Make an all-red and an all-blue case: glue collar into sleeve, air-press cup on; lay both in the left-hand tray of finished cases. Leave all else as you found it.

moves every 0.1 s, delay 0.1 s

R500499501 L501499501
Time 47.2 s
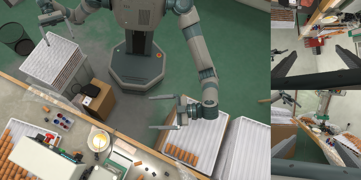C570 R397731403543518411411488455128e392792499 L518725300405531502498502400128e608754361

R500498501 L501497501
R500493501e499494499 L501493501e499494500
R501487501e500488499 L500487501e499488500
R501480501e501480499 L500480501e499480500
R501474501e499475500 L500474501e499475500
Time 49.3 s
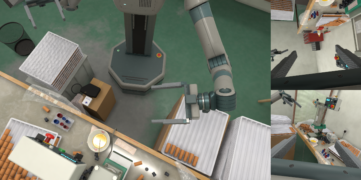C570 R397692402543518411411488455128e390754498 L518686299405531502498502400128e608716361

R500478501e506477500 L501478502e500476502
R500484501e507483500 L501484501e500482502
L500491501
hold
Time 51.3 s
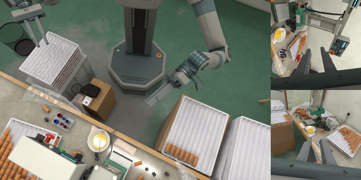C570 R391699372536546419409496458029e369731486 L513688300427518435510408463032e615727381

R494531454513504503500 L492514510440483481500
R500537459511504502500 L492515511439483478500
R508543466507504502500 L491516513440482476500
R514549471504504501500 L491516514440483474500
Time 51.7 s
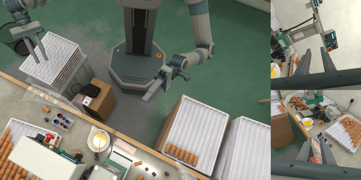C570 R389710356531559426408500461029e359721475 L510693302440482422487406532032e605748402

R518552474502504501500 L490517516442484472500
R519553475502504501500 L490516517443485470500
R520554476502504501500 L490516518444486468500
R520553476502503501500 L490516517445486466500
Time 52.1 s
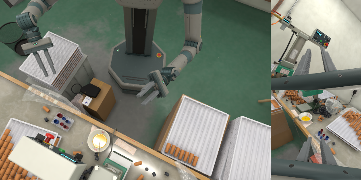C570 R394727347527562427406500465029e362726470 L507699307442451434452455575032e592759417

R520552477501503501500 L489517517446486463500e486502494
R518546479501503501500 L487518516446485462500e492498488
R514536485 L486519516445485461500
R510524490 L486520516445486461500
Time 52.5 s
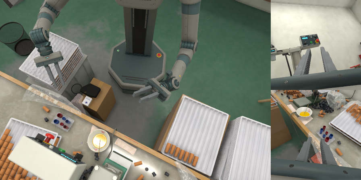C570 R401745339524564427405500469029e371736465 L502705312428445457435529571032e586760417

R505512495 L487523516444487461500
L488524515444489461500
L490524513445491461500
L490524512446493461500
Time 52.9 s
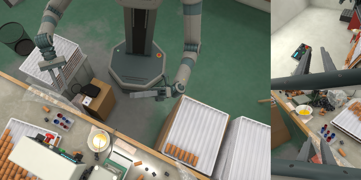C570 R402750337524564427405500469029e375739464 L497713317411461476456587522032e590757411

L491525511447495460500
L491525511447496460500e532476475
L491527510447498459500e531475475
L491528509447499458500e528474475
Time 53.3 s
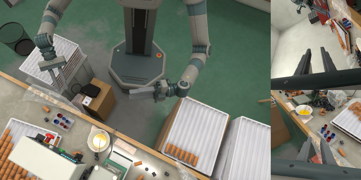C570 R402750337524564427405500469029e375739464 L494721321401495484501593462032e601750402

L493527505449499456500e525473473
L495526504452499455500e516475473
L496527503458499455500
L496526504465498457500
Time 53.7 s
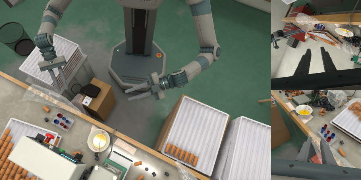C570 R402750337524564427405500469029e375740464 L491731323409533475539546420032e609742394

L496522504474498464500
L497516504483498474500
L499509503491498485500
R501499501
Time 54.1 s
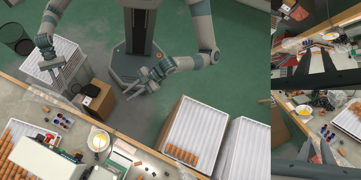C570 R402750337524564427405500469029e375740464 L489738324428557460550503414032e606738387

hold
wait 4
R501498501
R502498502 L501498502
hold
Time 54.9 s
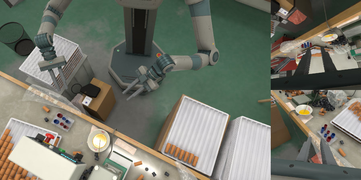C570 R402750337524564427405500469029e375740464 L489739324430559458551500414032e604738386

R501498501
hold
hold
R501499501
B501501499
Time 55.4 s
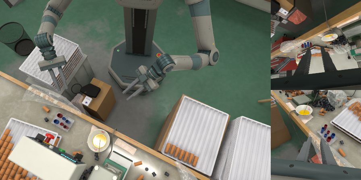C570 R402749337524564427405500469029e374739464 L489739324430559458551500414032e604738386

B507506492
B517515480
B529525468
B538533458
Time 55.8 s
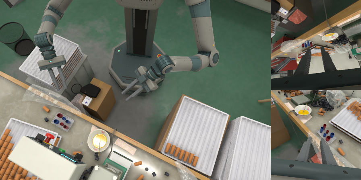C570 R401749338522563426404500472029e377740464 L487738323430559460549499413032e604738380

L503501497 B544538452
B547541448
B548540447
B545538450
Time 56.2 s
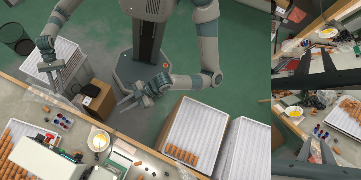C570 R397749332512564424401500485029e389740462 L481739306425559470537500407032e603738349

B539533456
B530526466
R500498503500500500500 L501498503500500500500 B520517477
B509508489
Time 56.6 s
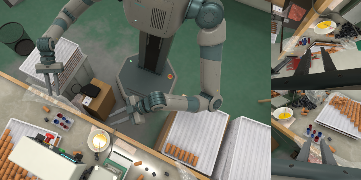C570 R391749329502564423400500498029e400739459 L471739292421559480525500403032e598738319

hold
hold
hold
hold
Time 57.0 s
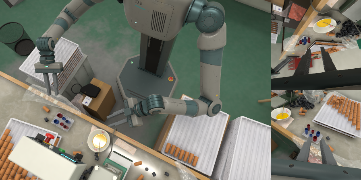C570 R390749330500564423400500500029e401739459 L469739291421559482523500403032e597738315

hold
hold
hold
hold
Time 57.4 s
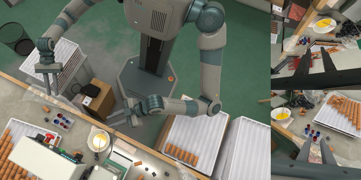C570 R390749329500564423400500499029e401739458 L469739290421559482523500403032e597738315

hold
hold
R500504493
R499511484
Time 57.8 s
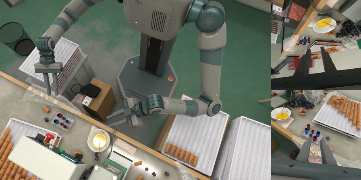C570 R390749329500564423400500500029e401739459 L469739291421559482523500403032e597738315

R496522469501501500500
R495531457502502500500
R493537448503502500500
R494538447
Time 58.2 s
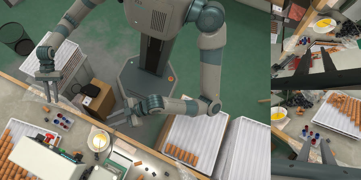C570 R388757319500565424400500501029e403742450 L469739291421559481523500403032e597738315

R495532455502501501500
R497523468501501501500
R498512482
hold
